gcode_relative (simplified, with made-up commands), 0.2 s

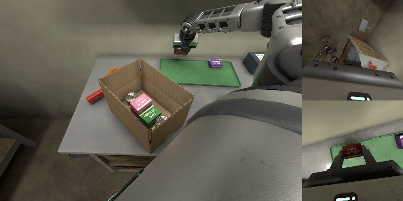R 464 -615 909, 31 -33 -89, -72 -69 0, 53. L 388 351 1092, 22 -13 -97, 84 -48 26, 0. Base. Head -43 53. Camera 94 -51 1338, 44 -41 -80, -68 -73 0

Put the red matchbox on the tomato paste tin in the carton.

T1 G91 G1 X-4.4 Y33.8 Z49.0 A-0.1 B-0.1 C4.1 S43.1
T2 G91 G1 X0.0 Y0.0 Z0.0 A0.0 B0.0 C0.0 S0.5
